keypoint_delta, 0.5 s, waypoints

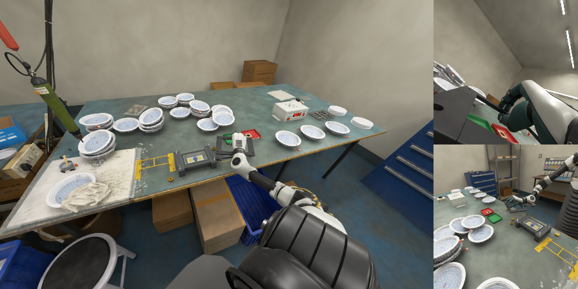R 129 528 674, 4 52 86, 1 -86 52, 7, tips 15 32 124, 24 53 125, 6 54 124, -10 43 55, -22 42 51. Base. Head -45 38. Camera 643, 3 66 75, 100 -5 0

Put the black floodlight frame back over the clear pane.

R411460477465499499461511493t502522492i498490496m500493496r500499500l501500500 B500500500
